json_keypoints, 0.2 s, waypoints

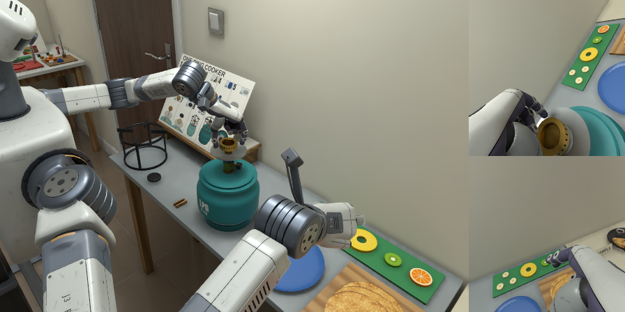R 422 -483 339, 45 54 -71, 77 -64 0, 96, tips 15 -12 123, 24 104 125, 6 106 126, -10 40 66, -21 39 60. L 543 -90 281, 0 0 -100, -87 49 0, 41, tips 15 -8 124, 15 -85 125, 7 -44 74, -10 -40 66, -21 -39 59. Base. Camera -55 -732 820, 58 60 -56, 73 -69 2
{"right": {"points": [367.4, -547.2, 424.4, 377.4, -445.6, 338.8, 466.4, -520.1, 339.4], "thumb": [14.7, -11.9, 122.9], "index": [23.6, 103.9, 124.9], "middle": [5.9, 106.1, 125.5], "ring": [-9.6, 39.9, 66.1], "little": [-21.0, 38.9, 59.9]}, "left": {"points": [542.7, -89.6, 400.9, 515.7, -74.6, 281.0, 569.3, -104.6, 280.9], "thumb": [15.4, -8.0, 124.3], "index": [15.1, -85.2, 125.2], "middle": [6.5, -43.7, 73.9], "ring": [-9.7, -39.9, 65.8], "little": [-21.5, -39.4, 59.0]}, "base": [0.0, 0.0, 0.000]}

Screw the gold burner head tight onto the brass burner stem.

{"right": {"points": [367.7, -547.6, 423.8, 377.8, -446.0, 338.2, 466.7, -520.5, 338.8], "thumb": [14.7, -12.0, 122.9], "index": [23.7, 105.5, 124.3], "middle": [6.4, 106.9, 125.9], "ring": [-9.6, 39.8, 66.0], "little": [-20.8, 38.8, 59.9]}, "left": {"points": [542.8, -89.7, 400.8, 512.8, -81.0, 280.9, 572.3, -98.5, 280.8], "thumb": [15.7, -8.1, 124.3], "middle": [6.5, -43.7, 74.0], "ring": [-9.8, -40.8, 65.2], "little": [-21.6, -38.9, 59.0]}}
